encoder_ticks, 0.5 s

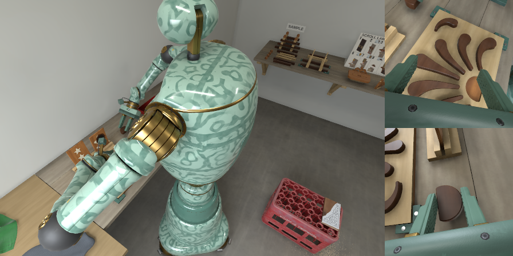R joints 76 29 -126 69 -12 31 -121, 485 -95 840, 9 74 -67, 99 -11 0, 36. L joints 44 54 -81 109 -95 33 -64, 350 100 889, 7 -77 -64, -100 -9 -1, 90. Torso joints 414. Base. Camera -159 528 1667, 25 -66 -71, -93 -38 3
2911,2376,617,2838,1910,2398,667,36,2546,2660,1124,3283,962,2429,1317,90,414,0,0,2048

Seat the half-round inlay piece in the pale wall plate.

2970,2386,589,3131,1972,2051,830,25,2433,2772,1230,3408,665,2294,1784,90,414,0,0,2048
